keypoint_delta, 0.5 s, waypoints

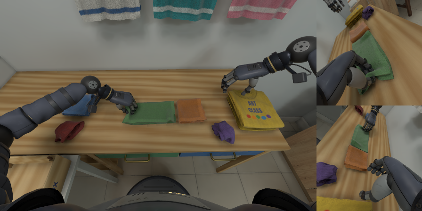R 323 412 371, 0 100 0, -97 0 25, 60, tips 15 9 124, 21 84 125, 4 84 125, -13 85 122, -28 87 110. L -145 556 358, 10 100 0, -99 10 -4, 8, tips 15 -34 125, 21 -57 126, 4 -57 125, -13 -53 122, -28 -55 109. Base. Head 0 54. Camera 1355, 0 81 58, 100 0 0

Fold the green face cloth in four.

R500500501504501498495501501t500500500i500500500m500500500r500500500l500500500 L501503501507500498490501498t500497499i500502500m500507501r500506500l500505500 B500500500
